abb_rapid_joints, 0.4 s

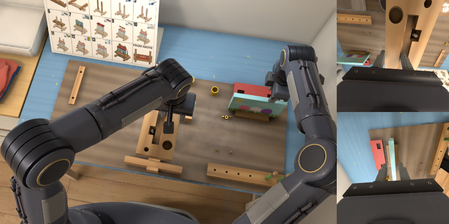R joints 21 46 22 66 -38 72 -84, 584 -332 189, 0 0 -100, -100 -1 0, 32. L joints -48 37 -15 86 -7 69 38, 423 -38 293, -1 -1 -100, 2 100 -1, 42. Torso joints 550. Base. Camera 110 -91 1166, 34 7 -94, 18 -98 -1
T_ROB_R: MoveAbsJ [21.5,46.2,22.1,65.7,-37.7,72.3,-84.1], vmax, fine, tool0;
T_ROB_R: g_MoveTo 31.5;
T_ROB_L: MoveAbsJ [-48.5,37.1,-14.6,86.4,-7.3,69.3,38.0], vmax, fine, tool0;
T_ROB_L: g_MoveTo 42.1;
Set_torso [549.9];
Set_base [0.0,0.0,0.0];

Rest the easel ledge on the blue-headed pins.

T_ROB_L: MoveAbsJ [-47.4,39.8,-14.6,90.2,-7.4,62.8,38.0], vmax, fine, tool0;
T_ROB_L: g_MoveTo 32.2;
